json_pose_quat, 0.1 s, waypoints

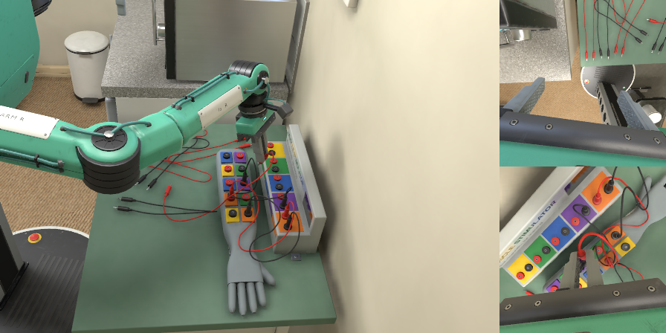R 728 40 200, 26 -9 -96, -35 -94 -1, 11. L 321 329 411, 0 0 -100, 0 -100 0, 110. Camera 731 -821 931, -2 74 -67, 99 12 10
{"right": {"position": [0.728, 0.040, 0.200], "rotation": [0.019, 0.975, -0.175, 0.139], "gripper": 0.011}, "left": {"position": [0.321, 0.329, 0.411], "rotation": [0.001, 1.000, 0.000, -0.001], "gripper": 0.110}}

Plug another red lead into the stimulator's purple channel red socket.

{"right": {"position": [0.777, 0.033, 0.184], "rotation": [0.018, 0.961, -0.083, 0.265], "gripper": 0.000}, "left": {"position": [0.321, 0.328, 0.411], "rotation": [0.000, 1.000, 0.000, 0.000]}}
